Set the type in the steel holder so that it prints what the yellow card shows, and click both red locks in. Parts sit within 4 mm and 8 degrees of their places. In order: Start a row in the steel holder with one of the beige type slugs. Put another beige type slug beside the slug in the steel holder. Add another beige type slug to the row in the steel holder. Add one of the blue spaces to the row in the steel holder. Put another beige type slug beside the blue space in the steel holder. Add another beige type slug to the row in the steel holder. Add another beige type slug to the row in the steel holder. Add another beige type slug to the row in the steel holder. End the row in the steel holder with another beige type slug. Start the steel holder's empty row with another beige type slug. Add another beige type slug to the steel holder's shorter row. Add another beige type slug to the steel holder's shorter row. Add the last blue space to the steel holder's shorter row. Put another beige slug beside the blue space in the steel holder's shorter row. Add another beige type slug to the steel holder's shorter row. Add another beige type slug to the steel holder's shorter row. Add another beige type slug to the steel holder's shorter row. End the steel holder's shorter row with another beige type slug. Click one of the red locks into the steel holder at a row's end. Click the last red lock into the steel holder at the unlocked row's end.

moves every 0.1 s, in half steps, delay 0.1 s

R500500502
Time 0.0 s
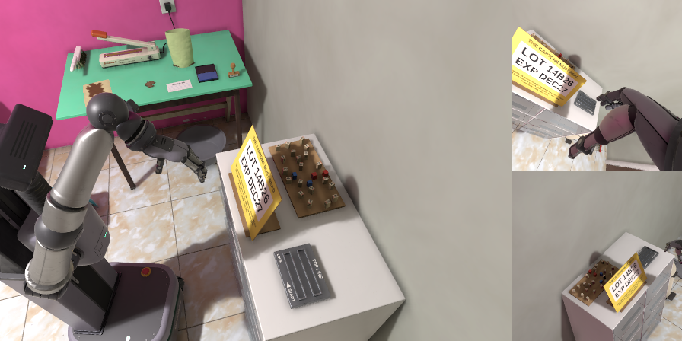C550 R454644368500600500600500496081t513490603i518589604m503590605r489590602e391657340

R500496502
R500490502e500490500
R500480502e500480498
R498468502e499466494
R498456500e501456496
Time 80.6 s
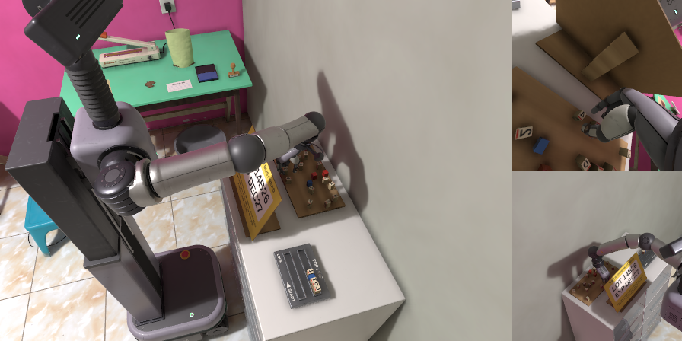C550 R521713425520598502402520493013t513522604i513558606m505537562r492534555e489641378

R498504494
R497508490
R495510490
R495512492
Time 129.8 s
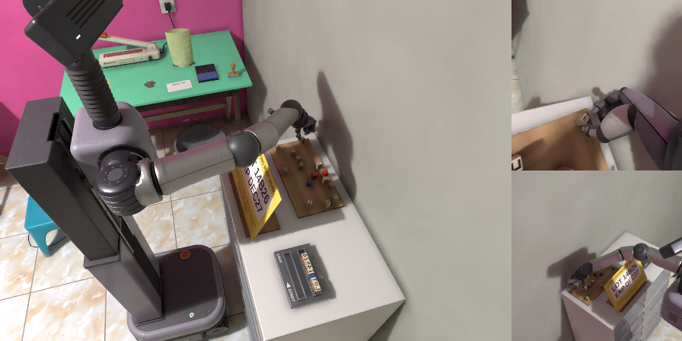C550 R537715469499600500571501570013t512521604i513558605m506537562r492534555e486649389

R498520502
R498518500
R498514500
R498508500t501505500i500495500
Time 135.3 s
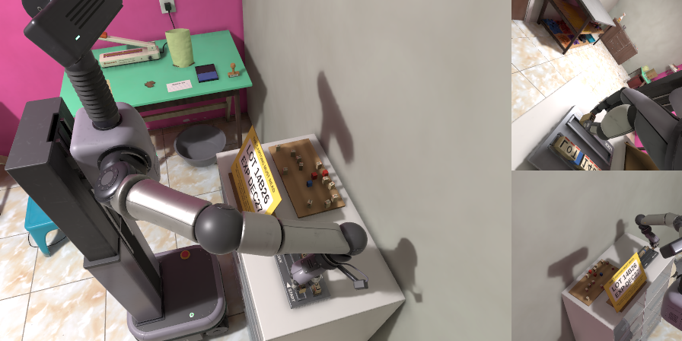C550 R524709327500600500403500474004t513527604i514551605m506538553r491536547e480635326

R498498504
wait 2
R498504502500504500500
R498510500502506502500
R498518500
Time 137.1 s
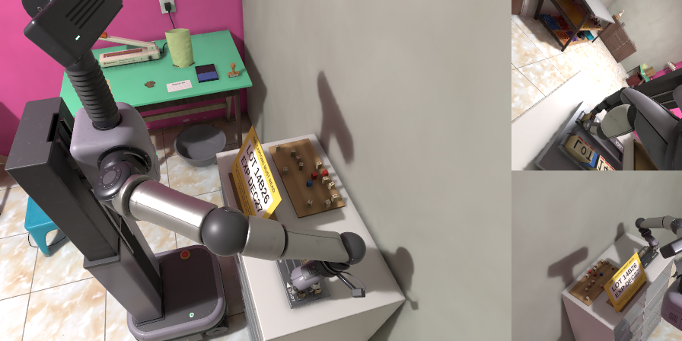C550 R524717327499600501403499477004t513527604i514551605m506538553r491536547e482640328

R498500500
Rt502510497
hold
hold
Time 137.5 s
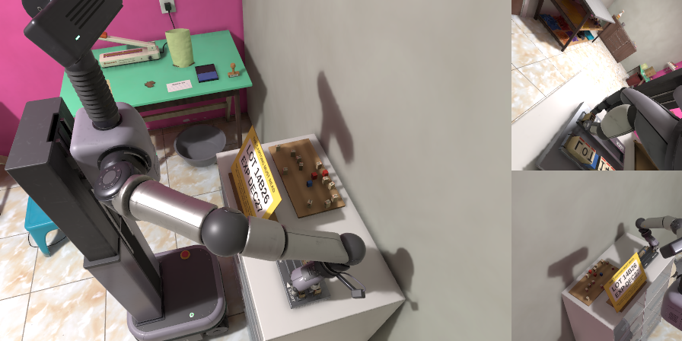C550 R524717327499600501403499477004t513527604i514551605m506538553r491536547e482640328

Rt501505499i501496499
Rt499500500i500499500
Rt500498500i500501500
Rt500497500i500503500
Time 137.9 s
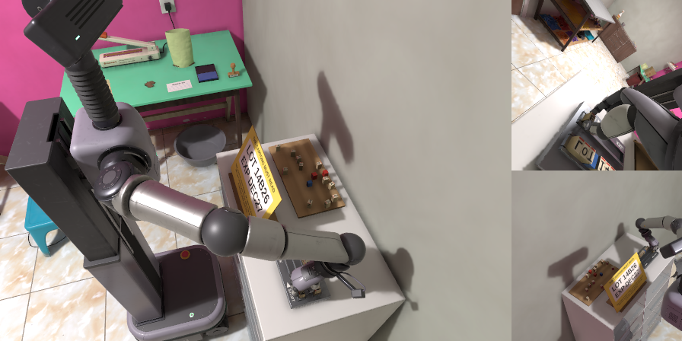C550 R524717327499600501403499477006t513526604i513552605m506538553r491536547e482640328

Rt500497500i500503500
hold
Rt500498500i500502500m500499503r500499503
Ri500502500m500499506r501498505
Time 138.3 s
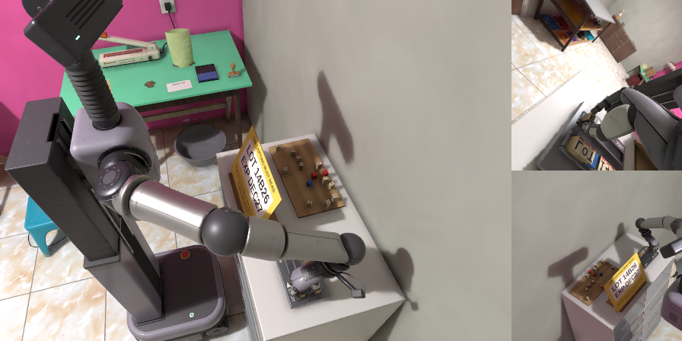C550 R524717327499600501403499477010t513523604i514555605m506538553r491536547e482640328

R498494502i499502500m500498506r501498506
R498484502t500499500m500500506r500499505
R501474506500494500500
R504466518500482500500m500500502r500500502
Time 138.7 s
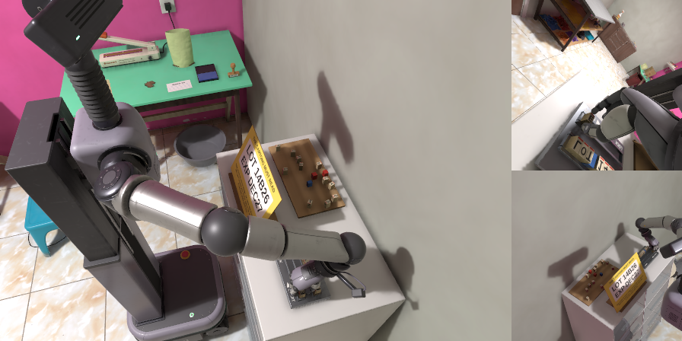C550 R524716327499600501403499476012t513522604i513557605m506536560r492534554e482640328

R511464533500462500500m499500502
R516468553498442500500
R524474570498422500500r500500501
R527482584500408500500
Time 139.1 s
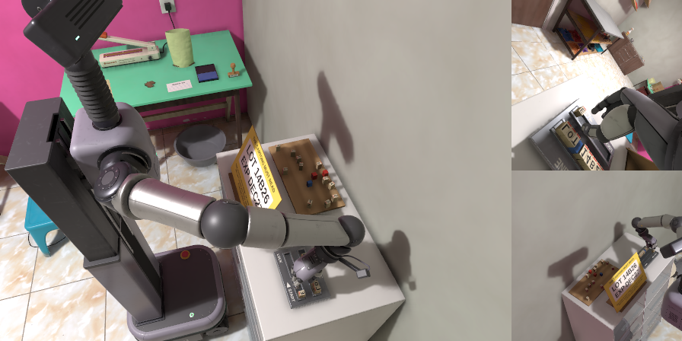C550 R526711332499600501410499456012t513522604i513557605m505536562r492534555e482636330

R532486590500398498500
R532488594500394498500
R532488596500392498500
R532490596500392500500
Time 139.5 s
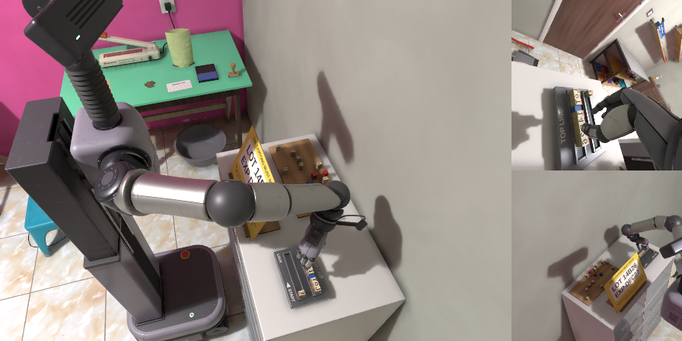C550 R531709346499600500448499415012t513522604i513557605m505536562r492534556e484631337

R532492596500392500500
R532494596500392500500
R532494596502392498500
R530496596502392500500
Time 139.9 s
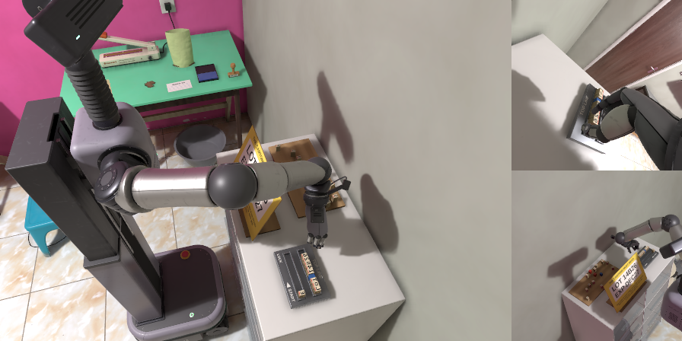C550 R537708362499600499506499400012t513522604i513557605m505536562r492534556e485627344

R530498596502392500500
R532498596500392500500
R532498596500392498500
R532500596502392498500
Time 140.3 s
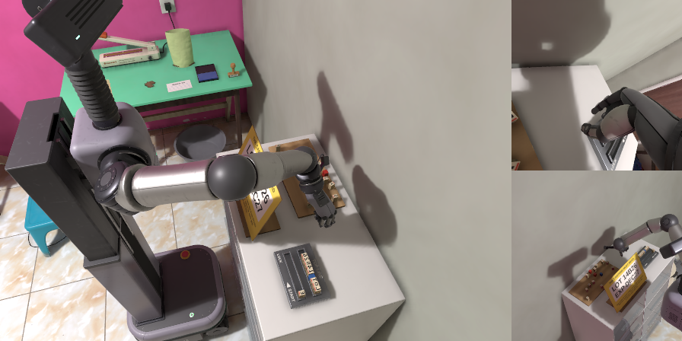C550 R543708379499600499568500427012t513522604i513557605m505536562r492534556e485624348

R530502594502392500500
R530504594502392500500
R532504594502392500500
R532506594502392500500
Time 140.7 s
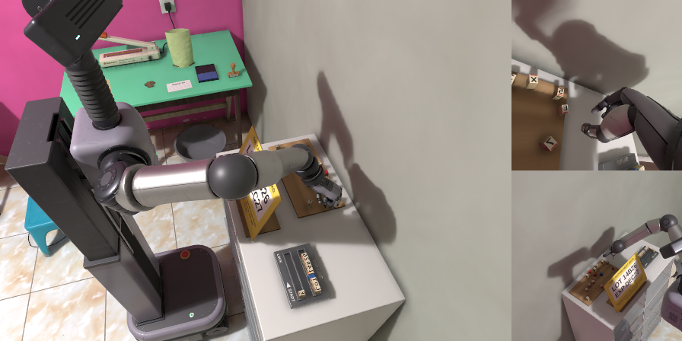C550 R548709392499600499596501472012t513522604i513557605m505536562r492534556e485625348

R532506590502398498500
R529508580502408498500
R526508568502422498500
R521508554502438498500
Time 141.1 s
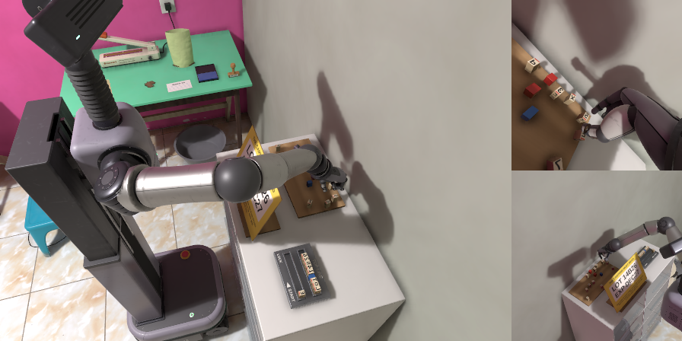C550 R553710406499600499596501527012t513522604i513557605m505536562r492534556e487629350

R515508539502454498500
R510508527502468500500
R506508520502478500500
R503508514502486500500
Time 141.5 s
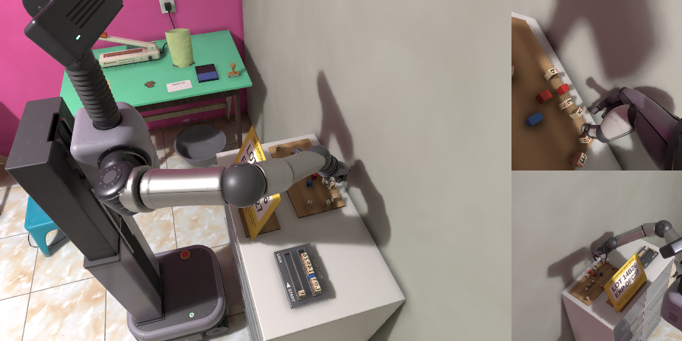C550 R555712412500600500586500551012t513522604i513557605m505536562r492534556e489635351

R501506508500492500500
hold
R498502502500498500500
hold
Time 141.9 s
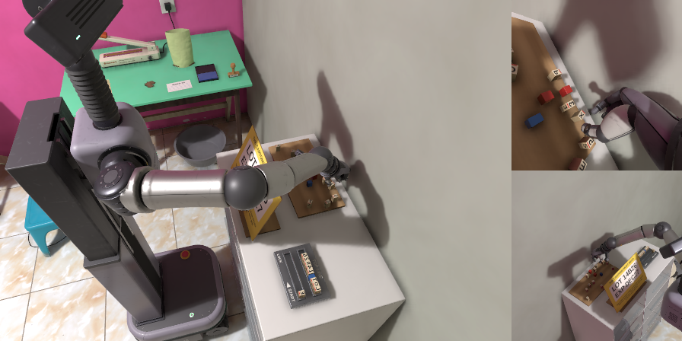C550 R556713414500600500583500555012t513522604i513557605m505536562r492534556e490638351

hold
hold
R499502508
R499504512
R499510516
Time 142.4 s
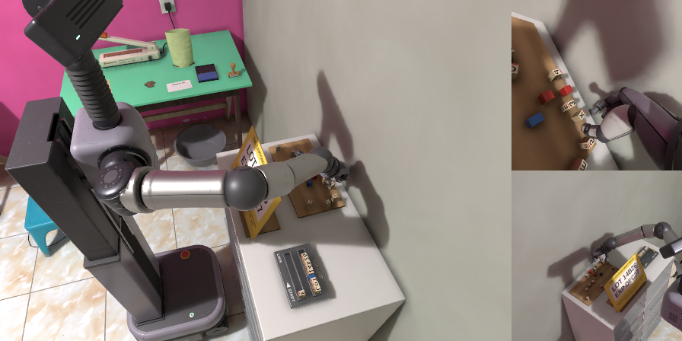C550 R556713414500600500583500556012t513522604i513557605m505536562r492534556e490638351

R499512516
R499516512
R497518508
R496520504
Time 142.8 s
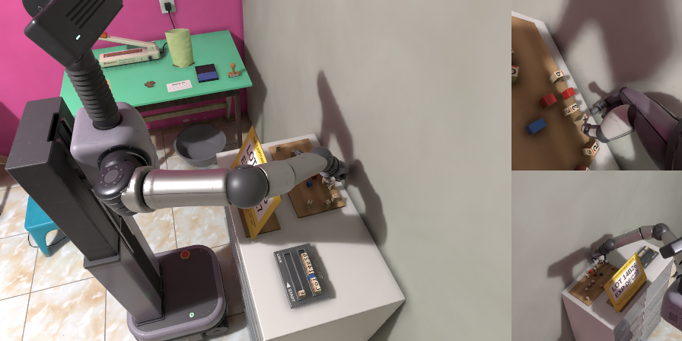C550 R556715416500600500583500556012t513522604i513557605m505536562r492534556e490640354

R498518502
R498514502
R498510500t500503500i500496500
R498506500t500504500i500495500
